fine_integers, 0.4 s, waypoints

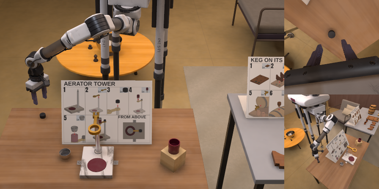R 581 -374 114, 1 0 -100, 92 -40 1, 52. Base. Camera 2090 357 1314, -80 -12 -59, -16 99 2
58115,-37360,11397,26261,17186,90,5208,0,0,0

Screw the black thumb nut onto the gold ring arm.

58245,-37191,1536,26226,17183,82,5208,-17,10,1
